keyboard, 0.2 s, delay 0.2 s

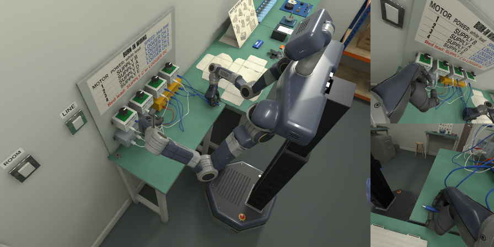R 239 1220 1042, 38 88 -29, -61 0 -79, 8, tips 18 30 106, 18 64 108, 6 44 74, -10 40 66, -21 39 60. L -112 846 644, 37 49 79, 93 -26 -27, 11, tips 17 -29 106, 17 -65 108, 7 -44 74, -10 -40 66, -22 -39 60. Base. Camera 1216, 2 81 59, 100 -2 0

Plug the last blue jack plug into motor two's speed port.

R> x7 thumb 0 5 0 index 0 -4 0
